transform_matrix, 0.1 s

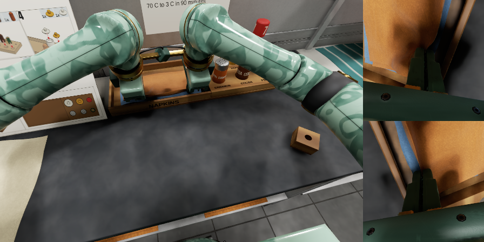R 571 -116 36, 28 2 -96, 96 0 28, 2. L 569 38 41, 30 0 -95, -95 0 -30, 2. Base. Head -12 54. Camera 210 -15 385, 57 -12 -81, -20 -98 0
right matrix: -0.003 0.960 0.280 0.571 1.000 -0.003 0.018 -0.116 0.018 0.280 -0.960 0.036; gripper: 0.002
left matrix: 0.003 -0.954 0.301 0.569 -1.000 -0.004 -0.005 0.038 0.006 -0.301 -0.954 0.041; gripper: 0.002
base: 0.000 0.000 0.000
head: -0.202 0.949

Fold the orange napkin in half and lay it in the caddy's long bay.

right matrix: -0.003 0.960 0.280 0.571 1.000 -0.002 0.017 -0.116 0.017 0.280 -0.960 0.036; gripper: 0.018
left matrix: 0.002 -0.954 0.300 0.570 -1.000 -0.004 -0.005 0.038 0.006 -0.300 -0.954 0.041; gripper: 0.018
